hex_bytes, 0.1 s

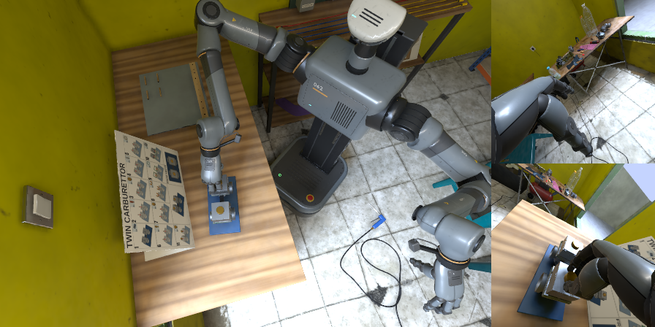R -128 921 317, 2 100 0, -11 0 -99, 19, tips 17 29 124, 25 64 125, 6 65 125, -13 41 58. L 461 826 -21, -1 100 0, -16 0 99, 96, tips 17 13 122, 29 -106 123, 6 -107 125, -18 -107 121. Base. Camera 1064, -3 92 39, 100 3 0

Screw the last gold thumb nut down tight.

8008008007FB7FCA0FF3D800800800800800800800800800800800800800800800800800800000800800800800800800800800800800800800800800800
